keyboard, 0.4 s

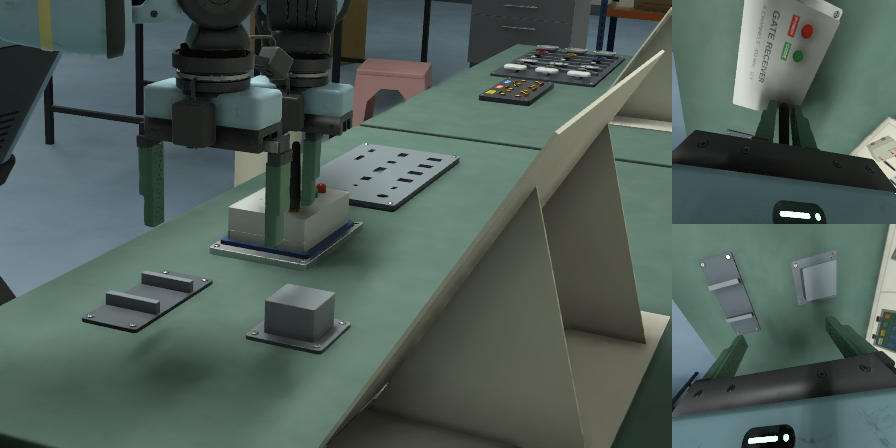R -95 304 953, 1 100 0, 92 -1 -38, 110. L -30 339 1184, 0 100 -1, 96 0 -29, 21. Base. Camera 412, 1 30 95, 100 -5 0

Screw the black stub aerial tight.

L> f1 q1 x21
